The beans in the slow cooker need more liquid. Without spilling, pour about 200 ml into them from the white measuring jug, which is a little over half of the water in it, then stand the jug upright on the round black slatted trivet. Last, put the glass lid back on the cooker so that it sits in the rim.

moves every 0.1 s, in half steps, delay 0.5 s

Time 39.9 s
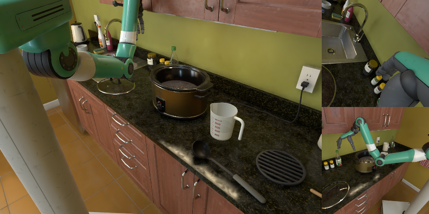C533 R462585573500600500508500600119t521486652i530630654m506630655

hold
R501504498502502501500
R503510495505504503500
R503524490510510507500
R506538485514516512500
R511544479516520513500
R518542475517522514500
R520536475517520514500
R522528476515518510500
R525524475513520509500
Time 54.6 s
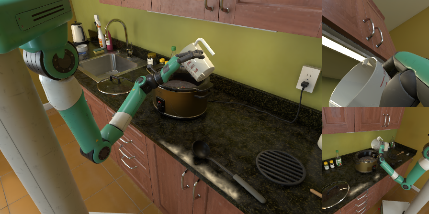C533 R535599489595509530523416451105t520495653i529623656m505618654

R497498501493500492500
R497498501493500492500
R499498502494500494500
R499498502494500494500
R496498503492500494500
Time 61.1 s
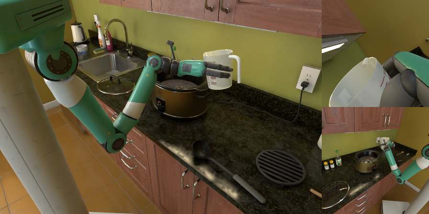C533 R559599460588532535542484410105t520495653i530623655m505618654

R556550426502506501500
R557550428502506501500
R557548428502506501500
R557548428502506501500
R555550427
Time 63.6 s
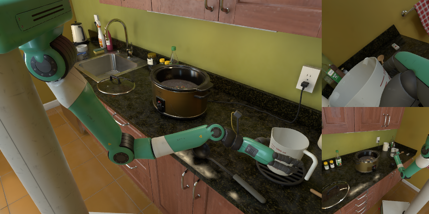C533 R608656396590535526528500404104t521496653i530623655m506618654

R500502500t502531501i499483503m500489500
Rt500509501i500495501m500497500
Rt500499500i500501500m500501500
Rt500499500m500501500
Rt500499500i500501500m500502500
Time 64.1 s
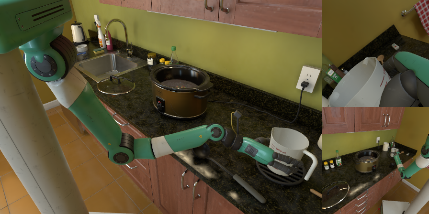C533 R608656396590535526528500404104t521496653i530623655m506618654

Rt500499501m500503500
Rt500497500i500501500m500508500
Rt501494499i500502499m500510500
Rt501495498i500502499
Ri500503499
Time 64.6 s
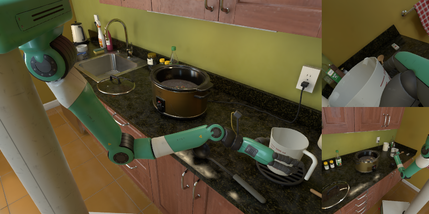C533 R608656396590535526528500404111t521492652i530627654m506619654

Rt500499500i500505498
Rt500501501
Ri500503499
Ri500503499
hold
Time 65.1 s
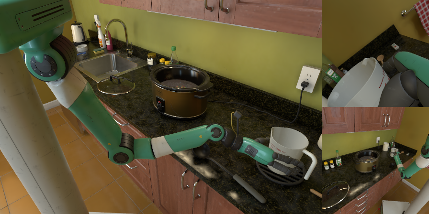C533 R608656396590536526528500404119t522486651i530626655m505630654

hold
R498498499t500502500
R492496498
R480490494t500501500
R461484488t500499500
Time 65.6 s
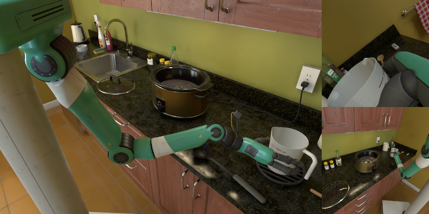C533 R608656396590536526528500404119t522485652i530629654m505630654

R445480484
R434474483
R431472481
R433474480
R443476483
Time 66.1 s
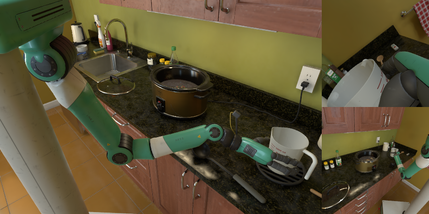C533 R605655395590536526528500404119t522487652i530628654m505630654

R459484487
R476490494
R490496497
hold
hold
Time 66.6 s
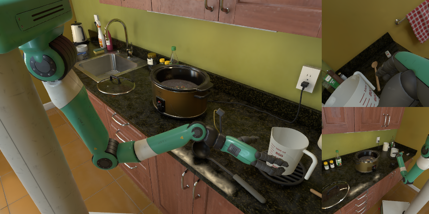C533 R587648390590536526528500404119t522486652i530628654m505630654

hold
hold
hold
R495494509500498500500t500505501i500499500m500498500
R488486518498498499500t500511501i500493500m500493500
